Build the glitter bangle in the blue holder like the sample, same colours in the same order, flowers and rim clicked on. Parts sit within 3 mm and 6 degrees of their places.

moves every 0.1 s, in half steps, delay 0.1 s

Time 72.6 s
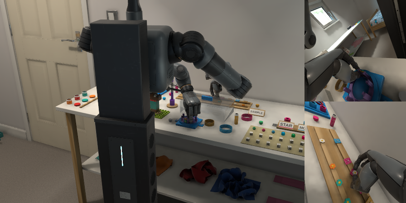C523 R588680689501600497494503600008t516528608i525560610m506545563r486543556e590623578 L543674606505598479464522591000t517464624i524445625m506455563r486457556e458596662

Rt501499500i501507499m500498507r500497507
Ri500501500m500500506r500499506
Ri500498500m500501505r500500504
Rr500501503
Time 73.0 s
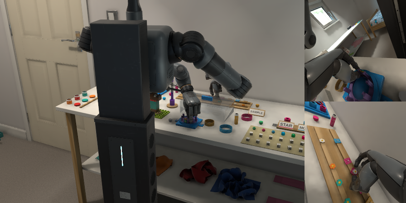C523 R588680689501600497494503600013t517526608i526568609m506543572r487540564e590623577 L543674606505598479464522591000t517464624i524445625m506455563r486457556e458596662

R502498499502508499500t500501500i500498500r500500502
R506498498503522501500
R507498496503532501500
R507498496504534501500
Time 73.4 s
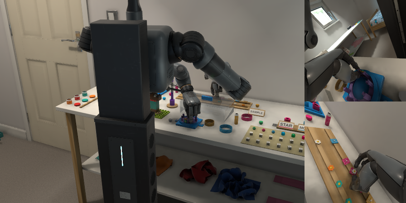C523 R589680688501600498505502600012t517527608i526566609m506544574r487540567e589625577 L543674606505598479464522591000t517464624i524445625m506455563r486457556e458596662

R503502497504526501500
R501508497
R500510500500502500500
hold
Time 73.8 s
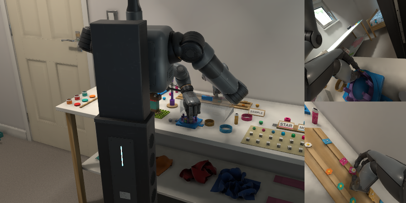C523 R590681688500600500520500598012t517527608i526566609m506544574r487540567e586628575 L543674606505598479464522591000t517464624i524445625m506455563r486457556e458596662

hold
hold
hold
hold
R500496500
